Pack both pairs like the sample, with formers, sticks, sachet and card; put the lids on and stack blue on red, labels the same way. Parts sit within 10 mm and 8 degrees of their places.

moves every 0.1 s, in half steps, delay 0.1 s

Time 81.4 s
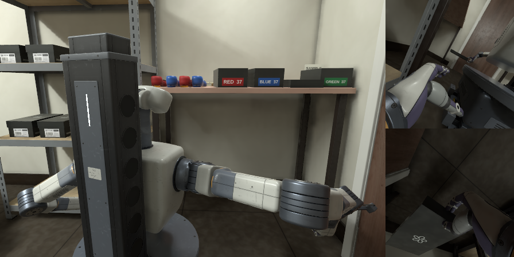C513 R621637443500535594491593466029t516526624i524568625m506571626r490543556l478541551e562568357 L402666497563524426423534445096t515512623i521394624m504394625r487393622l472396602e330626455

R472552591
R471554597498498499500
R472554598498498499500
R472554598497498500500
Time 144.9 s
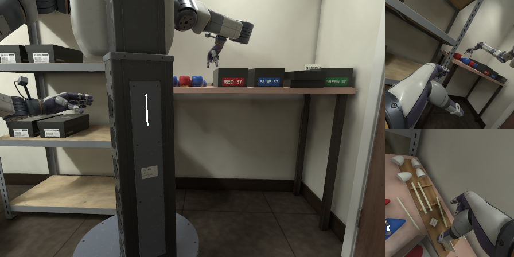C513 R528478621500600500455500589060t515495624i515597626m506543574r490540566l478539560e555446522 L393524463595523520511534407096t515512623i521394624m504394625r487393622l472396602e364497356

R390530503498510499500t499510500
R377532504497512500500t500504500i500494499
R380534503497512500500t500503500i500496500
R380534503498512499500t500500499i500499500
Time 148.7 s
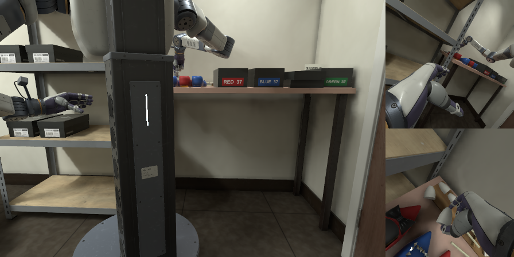C513 R471491610501600495480505598031t515516625i515579626m506544568r490540560l479540554e536460537 L393524463595523520511534407096t515512623i521394624m504394625r487393622l472396602e364497356

R500466375497522500500i501488498m500500497r500501497l500501498
R500492372497522500500
R499520374497522500500
R501538385497520500500t501512498m500501498r500501499l500501499
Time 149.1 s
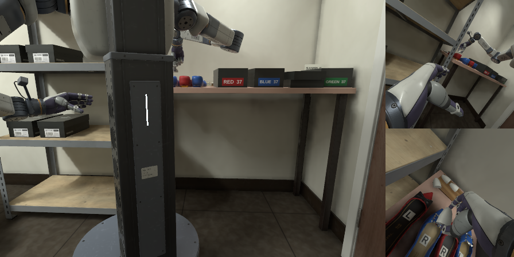C513 R471485585500600495494505600031t515516625i515579625m506544565r490541557l478541552e546455530 L393524463595523520511534407096t515512623i521394624m504394625r487393622l472396602e364497356

R499546411497516500500
R501542444497510500500
R500526473r499502499
R500510490
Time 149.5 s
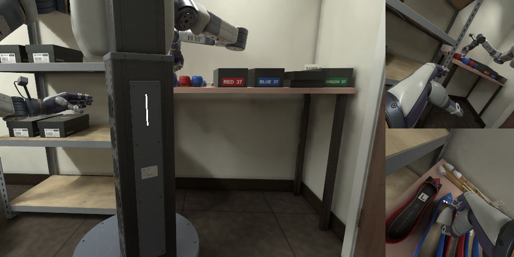C513 R471493569499600494504506600031t515516624i515579625m506545563r490541557l478542551e551453526 L393524463595523520511534407096t515512623i521394624m504394625r487393622l472396602e364497356

hold
hold
hold
R503526502
R504552501
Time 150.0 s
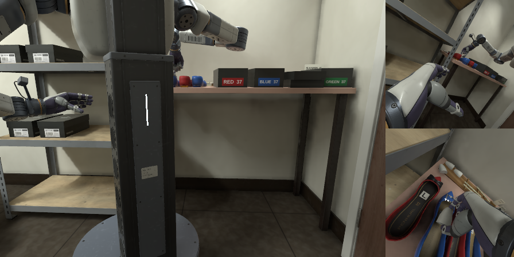C513 R471494568499600493504507600031t515516624i515579625m506545563r490543556l478542551e551453525 L393524463595523520511534407096t515512623i521394624m504394625r487393622l472396602e364497356

R504556501
R500540500e501500498
R500520500
hold
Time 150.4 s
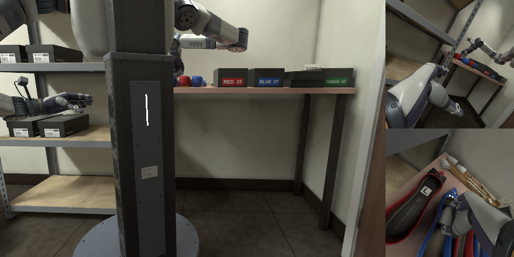C513 R472503569499600493504507600031t515516624i515579625m506545563r490543556l478542551e552454524 L393524463595523520511534407096t515512623i521394624m504394625r487393622l472396602e364497356

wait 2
Rt500509499i501491499
Rt500503500i500497500
Rt500499500i500501500
Rt500497500i500503500
Rt500495500i500505500
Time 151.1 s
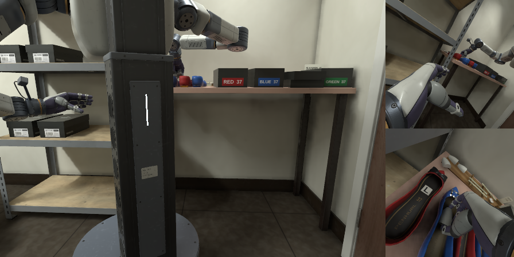C513 R472504569499600493504507600033t515515624i515580625m506545563r490543556l478542551e552454524 L393524463595523520511534407096t515512623i521394624m504394625r487393622l472396602e364497356

Rt500494500i500505500m500499505r500498504l500499502
Rt500496500i500502500m500500506r500499503l501498505
Rm500500506r500498507l500499504
R500496500m500500506
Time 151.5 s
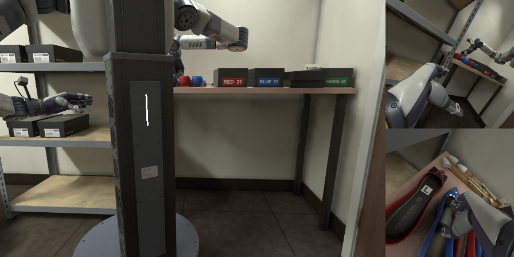C513 R472504569499600493504507600041t515509624i515585625m506544567r490541559l478540553e552454524 L393524463595523520511534407096t515512623i521394624m504394625r487393622l472396602e364497356

R499472502m500499505r500500504l500500502
R498444506r500500502
R488426528499490502500r500500502
R477428557499480504500m500500501l501500502
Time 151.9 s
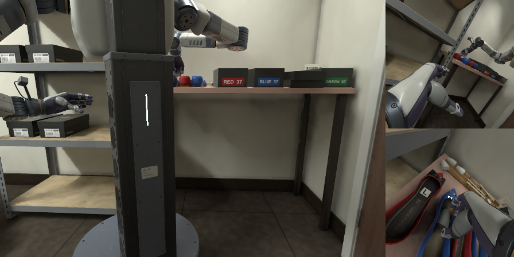C513 R472499569499600493504507600041t515508624i515585625m506543573r490541564l478540557e552453525 L393524463595523520511534407096t515512623i521394624m504394625r487393622l472396602e364497356

R465458588501470506500r500500502
R459490606500462507500
R455510615500460507500l500499501
R455514615501460508500
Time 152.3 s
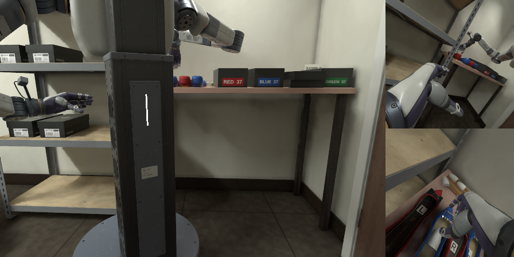C513 R465489584497600492485507599041t515508624i515585625m506543574r490540566l479540559e546456530 L393524463595523520511534407096t515512623i521394624m504394625r487393622l472396602e364497356

R453514614501460508500
R455514615501458508500
R455514615500460507500
R458514608500464507500
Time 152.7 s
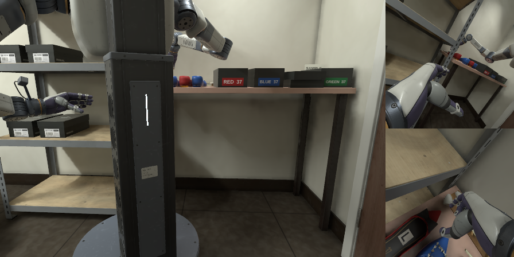C513 R456492607494599490457506590041t515508624i515585625m506543574r490540566l478539559e532462539 L393524463595523520511534407096t515512623i521394624m504394625r487393622l472396602e364497356

R465512583501470506500
R476508559500478503500
R488504531
R496502512
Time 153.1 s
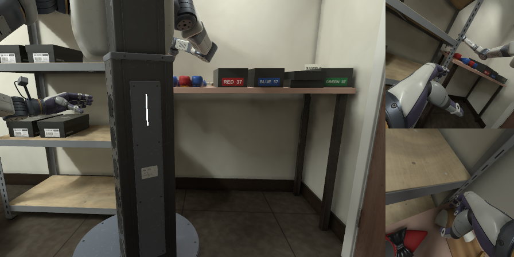C513 R449494625492599487439505579041t515509624i515585625m506543574r490540566l478539559e514463547 L393524463595523520511534407096t515512623i521394624m504394625r487393622l472396602e364497356

R502502501502500501500
hold
hold
R500518497
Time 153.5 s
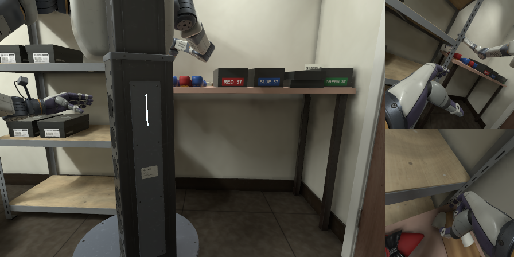C513 R448494626492599488438505578041t515509624i515585625m506543574r490540566l478539559e512463547 L393524463595523520511534407096t515512623i521394624m504394625r487393622l472396602e364497356

R499536494502498501500e512510494
R499546494
R501542498
R498534499
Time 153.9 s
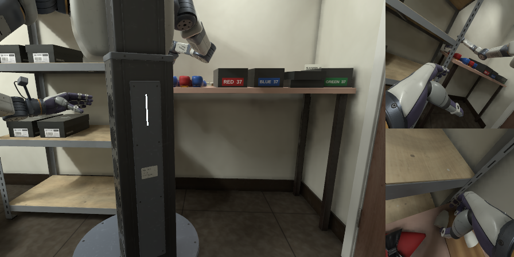C513 R448499625492599488437504577041t515509624i515585625m506543574r490540566l478539559e514464546 L393524463595523520511534407096t515512623i521394624m504394625r487393622l472396602e364497356

R500526500
R500514500
hold
hold
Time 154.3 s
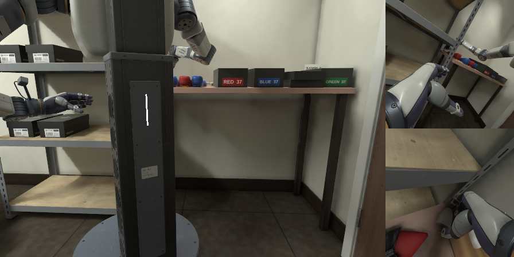C513 R448505625491599488437504577041t515509624i515585625m506543574r490540566l478539559e514467546 L393524463595523520511534407096t515512623i521394624m504394625r487393622l472396602e364497356

Rt500505500i500495500
hold
Ri500495500
Rt499504500i500495500
Ri500495500
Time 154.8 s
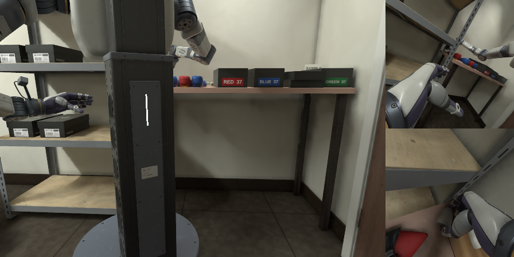C513 R448505625491599488437504577034t515512624i515580625m506543574r490540566l478539559e514467546 L393524463595523520511534407096t515512623i521394624m504394625r487393622l472396602e364497356

Rt500503500i500497500r500500499l501500500
Rt501507499i501493499m500500497r500500497l501500498
Rt502511499i502489499
R498496499m500500497r500500497l501500497
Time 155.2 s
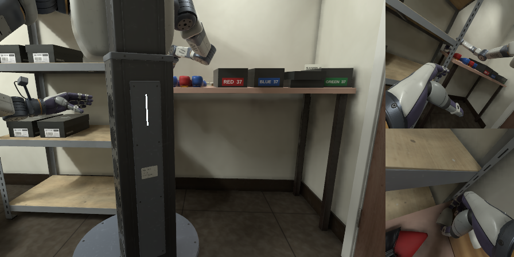C513 R448505625491599488437504577032t515513624i515578625m506543573r490540565l479539558e514467546 L393524463595523520511534407096t515512623i521394624m504394625r487393622l472396602e364497356

R499476494500502500500t501513499i501488499m500500497r500500497
R500452483500508500500m500500497l501501497
R503444448498522499500m500500497r500500497
R504450407498538499500i501488498m500500497l500500498
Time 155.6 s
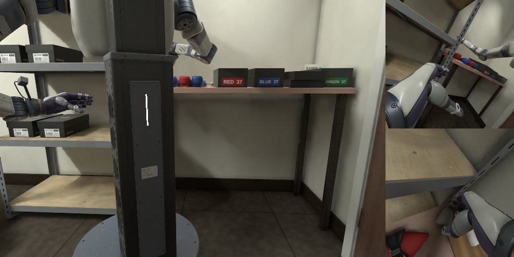C513 R448499623491599489440504580031t515515624i515578626m506543569r490540562l479540555e515465546 L393524463595523520511534407096t515512623i521394624m504394625r487393622l472396602e364497356

R505458383498548499500m500500497r500501497l500500498
R504456377497550500500
R502458376494550501500m500500497r500501497l500501498
R502464379494550501500
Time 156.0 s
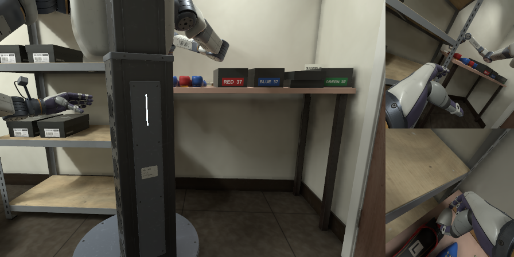C513 R449490600488599491468505595031t515514625i515578625m506543566r490541559l479540553e530463540 L393524463595523520511534407096t515512623i521394624m504394625r487393622l472396602e364497356

R503488389496548499500
R502516404496542499500m500501499r500501499l500501499e510502493
R501540437496526499500
R502546467498514499500
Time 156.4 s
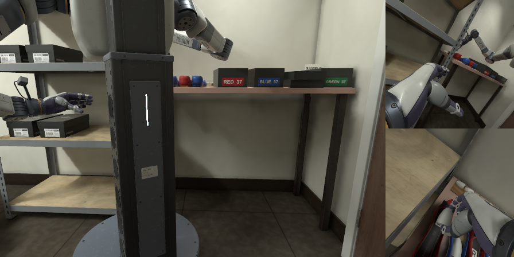C513 R449489579485599493499506600031t515514625i515578625m506544563r490542557l478541551e535463537 L393524462595523520511534407096t515512623i521394624m504394625r487393622l472396602e364497356

R501532488m500501499r499501499
hold
hold
hold
hold
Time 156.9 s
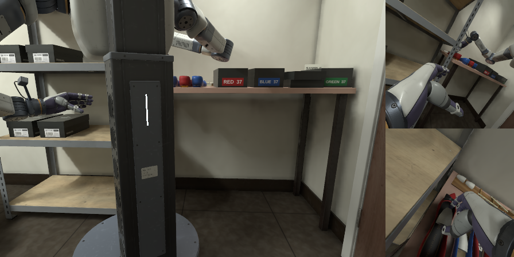C513 R449494577485599494502507600032t515514625i515578625m506545562r489542556l478541551e535464536 L393524463595523520511534407096t515512623i521394624m504394625r487393622l472396602e364497356

Re505480503
Re511464505
Re513452506
Re511454505
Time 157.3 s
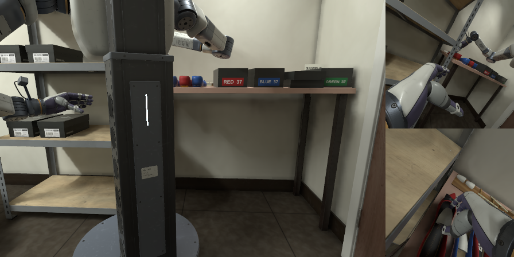C513 R449494577485599494502507600032t515514625i515578625m506545562r489542556l478541551e536461536 L393524463595523520511534407096t515512623i521394624m504394625r487393622l472396602e364497356

Re509456504
Re504458505
Re505460503
Re502458504
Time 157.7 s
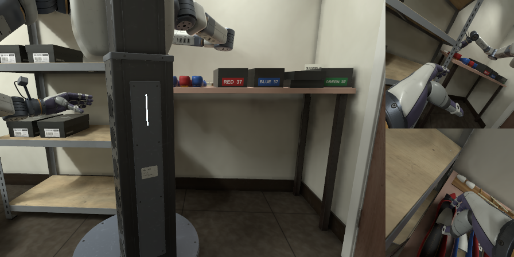C513 R449494577485599494502507600032t515514625i515578625m506545562r489542556l478541551e538452538 L393524463595523520511534407096t515512623i521394624m504394625r487393622l472396602e364497356

Re503460502
Re500464503
hold
hold
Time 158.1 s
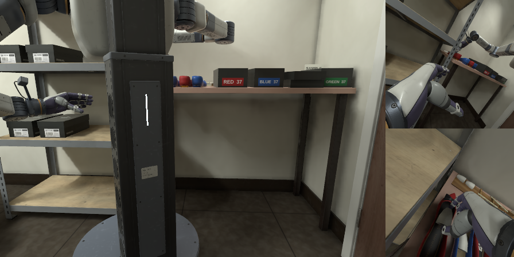C513 R449494577485599494502507600032t515514625i515578625m506545562r489542556l478541551e538444538 L393524463595523520511534407096t515512623i521394624m504394625r487393622l472396602e364497356

hold
hold
R503516502
R507532505498502499500
R508542503
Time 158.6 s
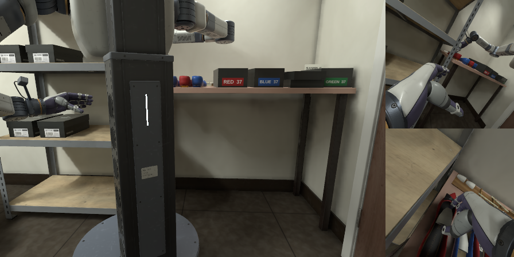C513 R450496577485599494502507600032t515514625i515578625m506545562r489542556l478541551e538443538 L393524463595523520511534407096t515512623i521394624m504394625r487393622l472396602e364497356

R502538501
R500530500
R500522500
hold
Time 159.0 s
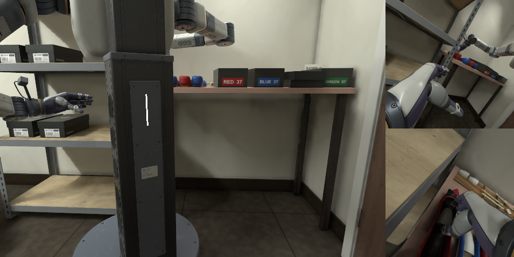C513 R450503577486599493503508600032t515514625i515578625m506545562r489542556l478541551e538446538 L393524463595523520511534407096t515512623i521394624m504394625r487393622l472396602e364497356

R500504500
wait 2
Rt501506499i500494499
Rt501500500i500499500
Rt500498500i500502500
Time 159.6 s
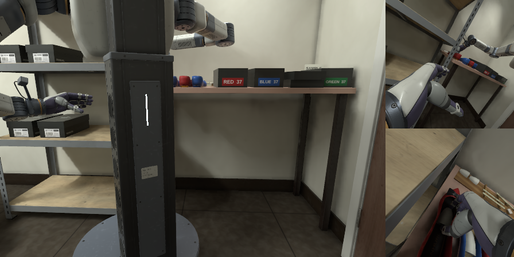C513 R450504577486599493503508600032t516514625i515578625m506545562r489542556l478541551e538446538 L393524463595523520511534407096t515512623i521394624m504394625r487393622l472396602e364497356

Rt499496500i500504500
Rt499495500i500506500m500499503r500499502l500499501
Rt499496500m500499506r501497503l501497503
Rt500499500i500502500r500498506l501498505
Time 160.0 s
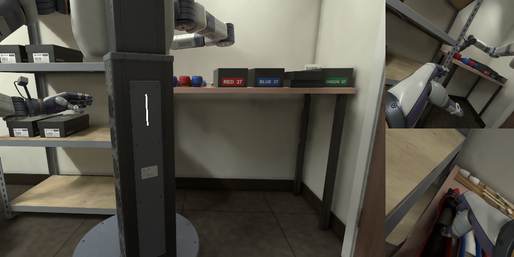C513 R450504577486599493503508600038t515510624i515582625m506545563r490542556l478541551e538446538 L393524463595523520511534407096t515512623i521394624m504394625r487393622l472396602e364497356

Rm500500506r500499504
R500484500m500500506r500500503
R500458500r500500502l500501503e503480500
R500432514500490497500m500500503r500500502
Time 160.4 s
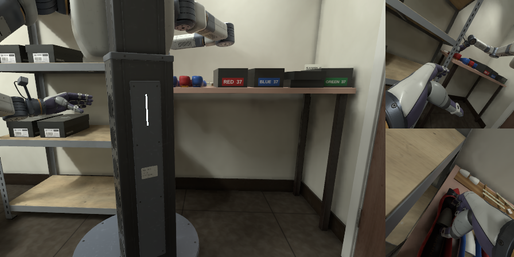C513 R450503577486599493503508600040t515509624i515584625m506544571r490540562l479539556e538446538 L393524463595523520511534407096t515512623i521394624m504394625r487393622l472396602e364497356

R501422537500474493500r500500502l500500502
R502438563498460489500r500500502l500500501
R501470582499448487500r500500502l500500501
R500498590502442484500r500500502l501500501
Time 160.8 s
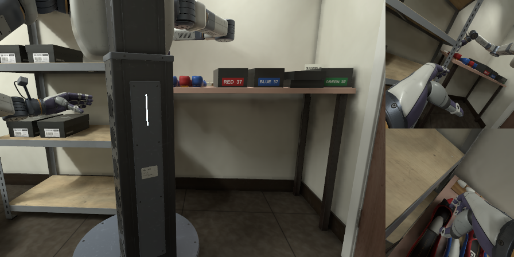C513 R451489584491599491488508599040t515509624i515584625m506544574r490540564l478540558e538441538 L393524462595523520511534407096t515512623i521394624m504394625r487393622l472396602e364497356

R501508592504438483500
R501510592506438485500
R502508590508438486500
R504508591510440485500e455498525
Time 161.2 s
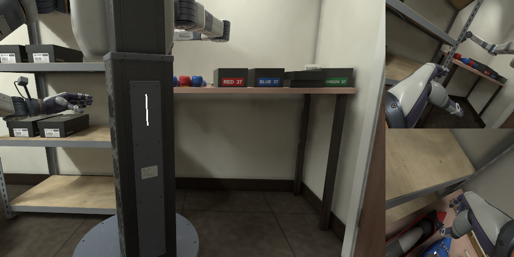C513 R451490602506599491450510586040t515509624i515584625m506544574r490540566l479540559e532441542 L393524463595523520511534407096t515512623i521394624m504394625r487393622l472396602e364497356

R504508591512438486500
R504508591514438488500
R504510588513438489500
R505510587514442490500
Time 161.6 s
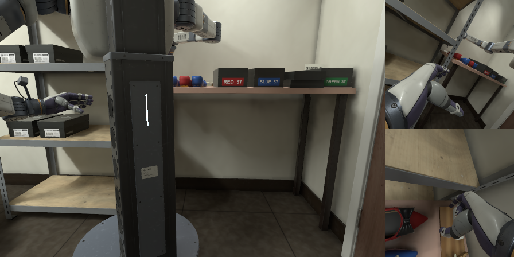C513 R452491621516599503420511559040t515509624i515584625m506544574r490540566l479540559e521442548 L393524463595523520511534407096t515512623i521394624m504394625r487393622l472396602e364497356

R507508583516444492500
R507508573515450493500
R506506558511460495500
R505504538508474496500
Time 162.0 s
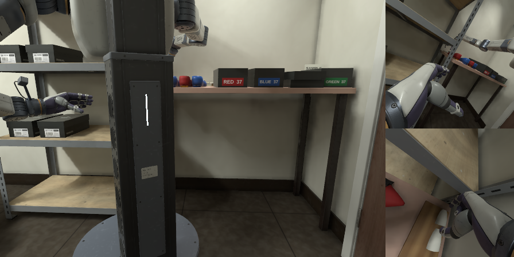C513 R453493638517597518404512526040t515509624i515584625m506544574r490540566l479540559e504444553 L393524463595523520511534407096t515512623i521394624m504394625r487393622l472396602e364497356

hold
R504500505503496500500
hold
hold
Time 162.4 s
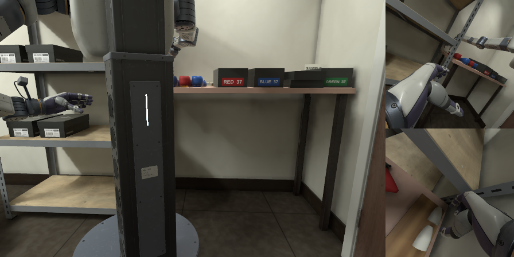C513 R453493643516596523402513514040t515509624i515584625m506544574r490540566l479540559e493444554 L393524463595523520511534407096t515512623i521394624m504394625r487393622l472396602e364497356

R498518499
R496534495501500498500
R499544494
R500542497
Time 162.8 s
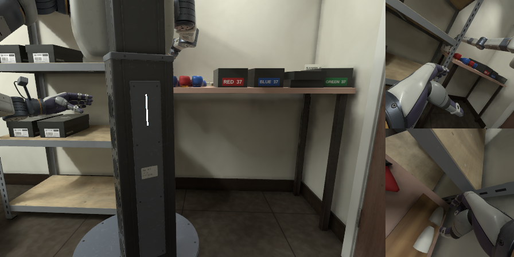C513 R453496642516596524402513514040t515509624i515584625m506544574r490540566l479540559e494446554 L393524463595523520511534407096t515512623i521394624m504394625r487393622l472396602e364497356

R500536500
R500526500
R500514500
hold
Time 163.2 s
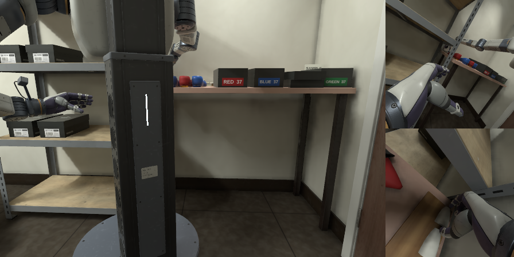C513 R453504642516596524402513514040t515509624i515584625m506544574r490540566l479540559e494449553 L393524463595523520511534407096t515512623i521394624m504394625r487393622l472396602e364497356

hold
hold
Rt500504500i500495500
hold
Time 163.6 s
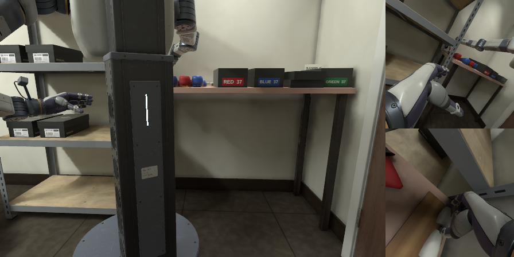C513 R453504642516596524402513514040t515509624i515584625m506544574r490540566l479540559e494450553 L393524463595523520511534407096t515512623i521394624m504394625r487393622l472396602e364497356

Rt500504500i500495500
Rt500504500i500495500
Rt500501500i501498500
Rt500505500i501494500m500500499r500500499l500500499
Rt500510499i501490499m500500497r500500497l500500497
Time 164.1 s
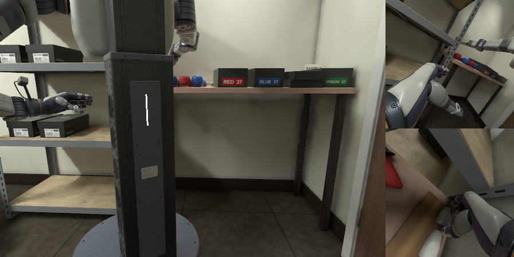C513 R453504642516596524402513514035t515512625i515579625m506544574r490540566l479540559e494450553 L393524463595523520511534407096t515512623i521394624m504394625r487393622l472396602e364497356

Rt501511499i501489499
R502486497500502500500t501513498i501488498m500500497r500500497
R505460489500508500500m500500497r500500497l501501498e546478498
R513448475500516500500i501487498m500500497l501501498
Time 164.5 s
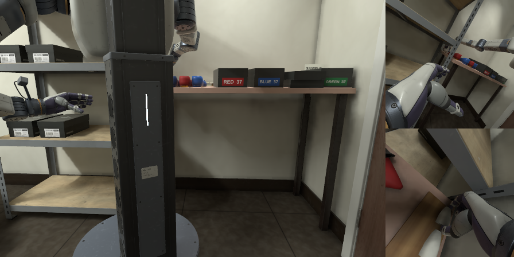C513 R453503641516596524402513515032t515514624i515578625m506544570r490540563l479540556e495449553 L393524463595523520511534407096t515512623i521394624m504394625r487393622l472396602e364497356

R521458456500528500500m500500497r500500497l500501498
R529476442500534500500
R530480438499538502500m500500497r500501497l500500498
R536478422499548502500
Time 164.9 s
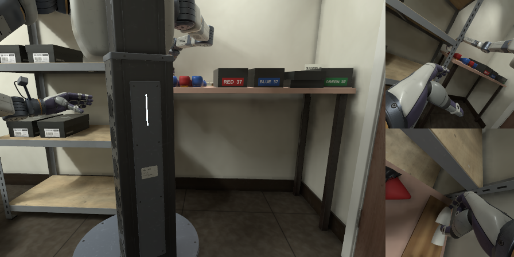C513 R458495632521595521407513534032t515514624i515578625m506544567r490540560l479541554e513445550 L393524463595523520511534407096t515512623i521394624m504394625r487393622l472396602e364497356

R543472405499558502500m500500497r500501498l500501498
R549472393500566500500
R551476389499568502500
R551486389499570502500m500501499r499501499l500500499e568488455
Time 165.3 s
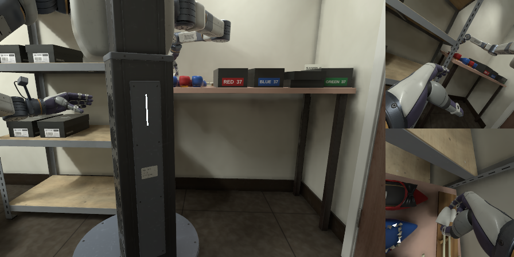C513 R467490613527596511428513568032t515514624i515578625m506544564r490541557l478542552e534441541 L393524463595523520511534407096t515512623i521394624m504394625r487393622l472396602e364497356

R551494389497570500500e553490457
R553502388497570500500e545494461
R553504391498570499500r500502499e537498465
R555510392498570499500
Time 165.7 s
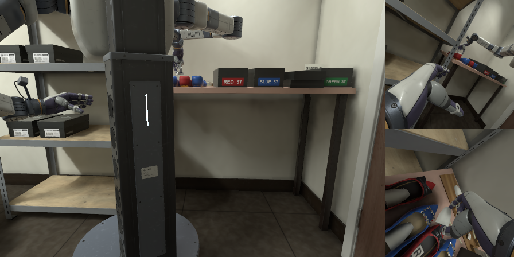C513 R478489590528596498467512594033t515514624i515578625m506545563r490542556l478542551e546440532 L393524463595523520511534407096t515512623i521394624m504394625r487393622l472396602e364497356

R552516395496568499500
R544520411496556499500
R532518434497542498500
R519512462498524499500
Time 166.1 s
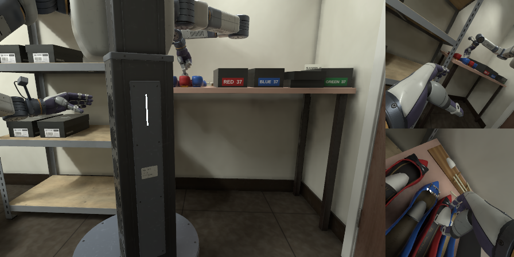C513 R488492571524596486509512599033t515514624i515578625m506545563r490543556l478542551e553440525 L393524463595523520511534407096t515512623i521394624m504394625r487393622l472396602e364497356

hold
R500502497
hold
R498500499498500499500
